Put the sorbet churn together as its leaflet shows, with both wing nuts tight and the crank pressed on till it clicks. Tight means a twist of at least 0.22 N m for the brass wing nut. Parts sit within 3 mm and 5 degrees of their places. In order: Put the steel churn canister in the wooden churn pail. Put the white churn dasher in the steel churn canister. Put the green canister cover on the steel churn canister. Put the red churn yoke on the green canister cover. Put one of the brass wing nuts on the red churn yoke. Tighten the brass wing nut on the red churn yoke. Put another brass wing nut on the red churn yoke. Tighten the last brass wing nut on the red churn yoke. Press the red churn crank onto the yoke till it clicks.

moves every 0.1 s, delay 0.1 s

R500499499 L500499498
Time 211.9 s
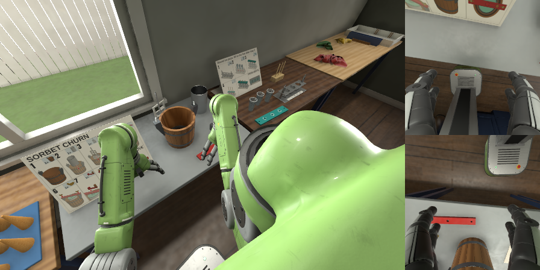C549 R517648356500600500427500432126t518426647i518574647m482574647r482426647e525613284 L442648321500600500573500568126t518574647i518426647m482426647r482574647e450613249 E457549

R494500497 L494498496
R484502496500499500500 L483495492500499500500
R468505493500496500500 L467491486500496500500
R453507491500493500500 L453488480500492500500
R443509490501489500500 L442485476500487500500
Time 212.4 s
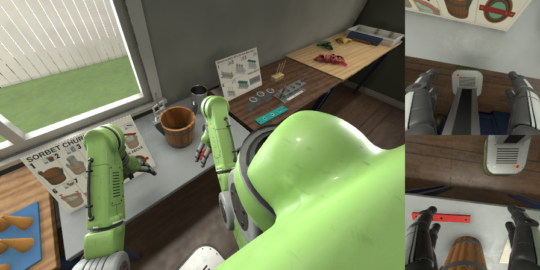C549 R507650354500600500429500429126t518426647i518574647m482574647r482426647e524615284 L432646317500600500571500571126t518574647i518426647m482426647r482574647e447612247 E457549

R437510489501486500500 L437483474500484500500
R434510489500484501500e483505510 L435482474500482500500
R434510489500484501500 L435482473499481501500
R434509490500485501500 L435482473499481501500
R436509490500486501500 L436482473500481501500
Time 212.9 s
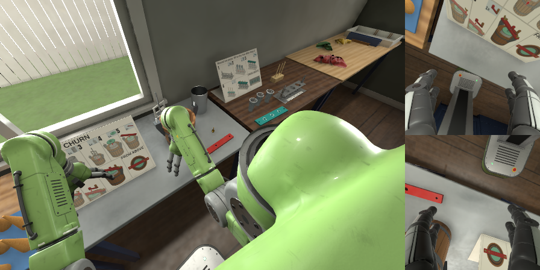C549 R474657350501600500450501414126t518426647i518574647m482574647r482426647e516619289 L399638304501600500546500589126t518574647i518426647m482426647r482574647e435604241 E457549

R443507491500489502500 L436480473500482501500
R454506492500493502500 L437480473500484501500
R469503494 L445482476500488501500
R482501497 L455485480500492501500
R493500499 L470489486
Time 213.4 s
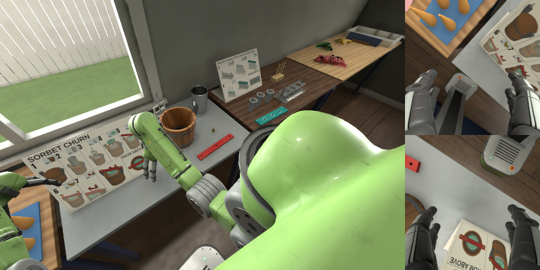C549 R451660346501600500462500407126t518426647i518574647m482574647r482426647e504621295 L368629291501600500519499598126t518574647i518426647m482426647r482574647e420595240 E457549

R499500499 L483493491
L493496496
L498497499500500501500
L501499500
hold
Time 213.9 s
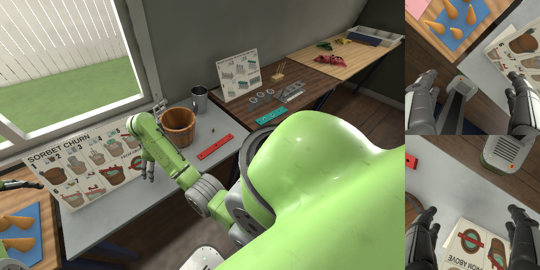C549 R449661346500600500462500407126t518426647i518574647m482574647r482426647e502622296 L360626288500600500517500599126t518574647i518426647m482426647r482574647e414591240 E457549

hold
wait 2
R502498499 L502499498
hold
L502499499
hold
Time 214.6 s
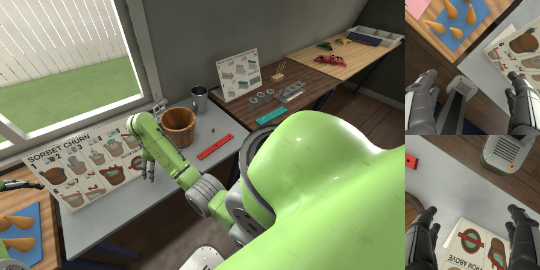C549 R449660346500600500462500407126t518426647i518574647m482574647r482426647e503621295 L360627288500600500517500598126t518574647i518426647m482426647r482574647e415592240 E457549

hold
L501498499
R501495499e499495501 L501494499e499495501
R501487499e499488501 L501487499e499488501
R501479499e499481501 L501479499e499481502
R501474499e498476501 L502474499e499475502
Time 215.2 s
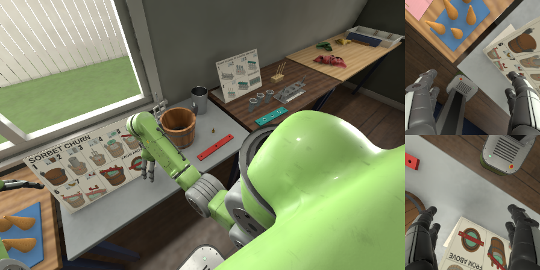C549 R449660346500600500462500407126t518426647i518574647m482574647r482426647e503621295 L360626288500600500517500598126t518574647i518426647m482426647r482574647e415591240 E457549

R501471499e498474501 L502471499e499472502
R501474499e499475501 L501473499e498474502
R501477500e499477501 L501477499e498477502
R501478500e499478501 L501478499e499479501
R501478500e499478501 L501478499e499479501
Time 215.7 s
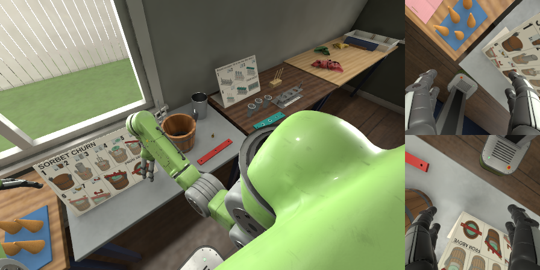C549 R449659346500600500462500407126t518426647i518574647m482574647r482426647e502621296 L360625288500600500517500598126t518574647i518426647m482426647r482574647e415590240 E457549

R501478499e499478500 L501478499e499479502
R501481499e499481500 L501481499e499482502
R501487499e500486500 L501488499e499487501
Le499494501
hold
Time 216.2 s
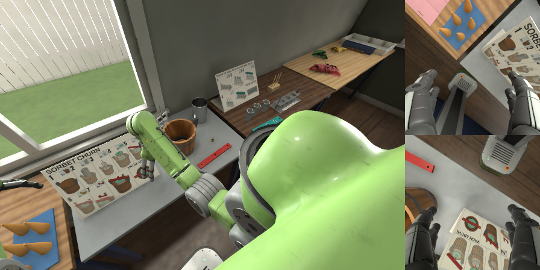C549 R449659346500600500462500407126t518426647i518574647m482574647r482426647e503621295 L360626288500600500517500598126t518574647i518426647m482426647r482574647e415590240 E457549

hold
hold
L502498499
B501499499
B505495495
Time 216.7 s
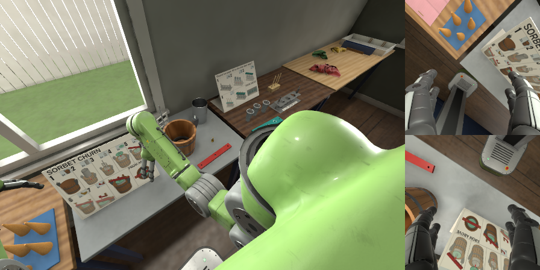C549 R449660346500600500462500407126t518426647i518574647m482574647r482426647e503621295 L360626288500600500517500598126t518574647i518426647m482426647r482574647e415590240 E457549

B512489489
B520482483
B526476476
B532469470
B538464465
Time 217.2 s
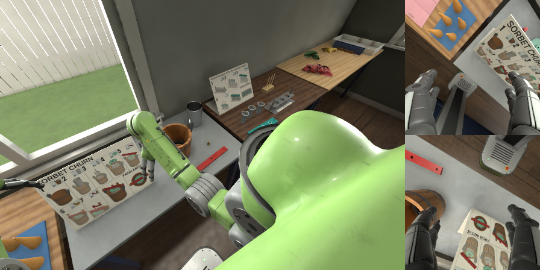C549 R449659347500600500462500407126t518426647i518574647m482574647r482426647e503621298 L360626289500600501517499598126t518574647i518426647m482426647r482574647e415591243 E457549

B543459461
B546456457
B548453454
B549451453
B550450452
